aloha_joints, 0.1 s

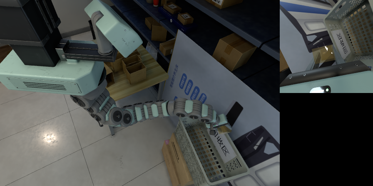R joints 20 12 -27 21 -38 -27 -106, 843 61 1094, 69 6 -72, -72 -6 -70, 48. Torso joints 405. Base. Camera 374 -420 2024, -6 60 -80, 99 10 0
[0.342, 0.212, -0.473, 0.372, -0.660, -0.474, -1.858, 0.43, 0.405, 0.000, 0.000, 0.000]

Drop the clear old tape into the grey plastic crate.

[0.339, 0.214, -0.476, 0.374, -0.668, -0.478, -1.858, 0.34, 0.377, 0.000, 0.000, 0.000]
